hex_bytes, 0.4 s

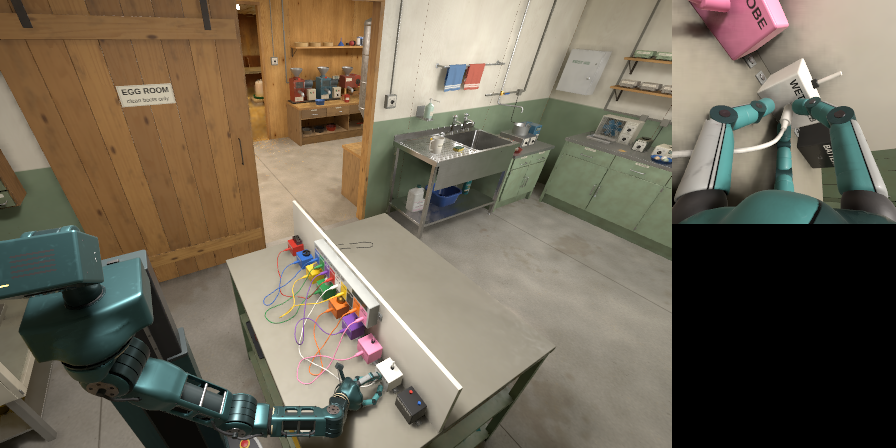R 173 1056 587, 84 21 51, 54 -49 -68, 26, tips 0 -22 153, 17 10 152, -19 11 153. Base. Camera 1943, 2 56 83, 100 -3 0

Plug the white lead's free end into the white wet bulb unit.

8108047D5800800800CFF8007F77FC80080080080180B7FD800800800
